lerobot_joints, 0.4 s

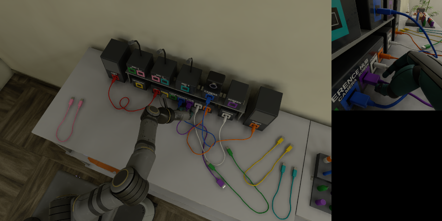R joints -122 -57 -121 96 60 -58 -17, 614 -226 34, 69 -4 -72, -5 -100 0, 9, tips 13 24 105, 13 55 105, 5 36 60. Torso joints 494. Base. Camera 161 -316 1000, 39 17 -91, 37 -93 -1
{"j1.pos": -121.7, "j2.pos": -57.0, "j3.pos": -120.8, "j4.pos": 96.0, "j5.pos": 59.6, "j6.pos": -58.0, "j7.pos": -16.9, "grip.pos": 11, "thumb_x.pos": 13.1, "thumb_y.pos": 23.9, "thumb_z.pos": 104.7, "index_x.pos": 12.6, "index_y.pos": 55.0, "index_z.pos": 104.6, "middle_x.pos": 5.4, "middle_y.pos": 36.3, "middle_z.pos": 60.3, "t1.pos": 493.8, "forward.pos": 0.0, "left.pos": 0.0, "turn_left.pos": 0.0}

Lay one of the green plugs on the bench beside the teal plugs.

{"j1.pos": -119.8, "j2.pos": -54.8, "j3.pos": -119.7, "j4.pos": 98.4, "j5.pos": 60.7, "j6.pos": -57.9, "j7.pos": -16.9, "grip.pos": 20, "thumb_x.pos": 12.6, "thumb_y.pos": 18.4, "thumb_z.pos": 104.6, "index_x.pos": 12.7, "index_y.pos": 60.1, "index_z.pos": 105.5, "middle_x.pos": 5.4, "middle_y.pos": 36.2, "middle_z.pos": 62.7, "t1.pos": 493.9, "forward.pos": -0.3, "left.pos": 0.0, "turn_left.pos": 0.0}
